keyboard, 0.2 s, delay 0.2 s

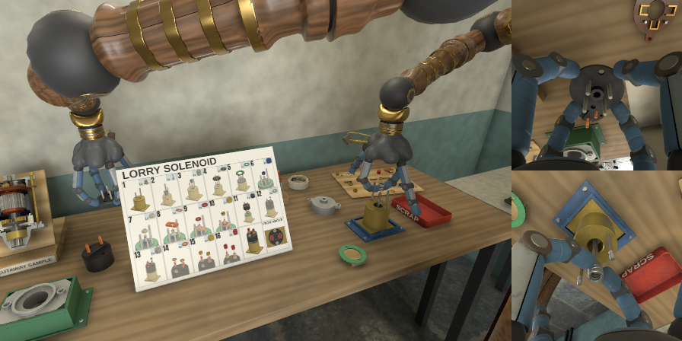R 357 436 756, 0 100 0, 94 0 34, 14, tips 0 -16 163, 132 0 168, 0 17 163, -132 0 169. L -444 426 748, 0 100 0, 65 0 76, 65, tips 0 41 178, 41 0 178, 0 -43 179, -43 0 179. Base. Camera 569, -1 43 90, 100 3 0

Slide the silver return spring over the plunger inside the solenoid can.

R> f2 x14 L> x15
